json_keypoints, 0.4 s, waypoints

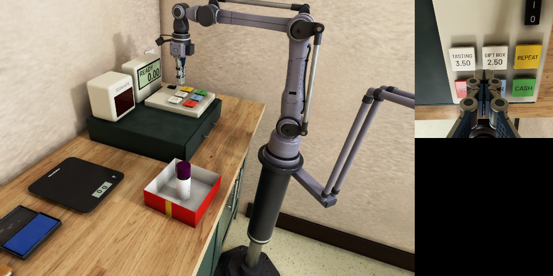R 288 -319 201, 1 0 -100, -75 -66 -1, 0. Camera 612 577 578, -38 -74 -56, -91 42 6
{"arm": {"points": [287.2, -319.2, 321.2, 295.7, -312.2, 201.3, 280.7, -325.4, 201.1]}}

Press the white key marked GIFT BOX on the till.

{"arm": {"points": [282.6, -338.7, 287.7, 290.4, -332.5, 167.7, 275.1, -345.3, 167.7]}}
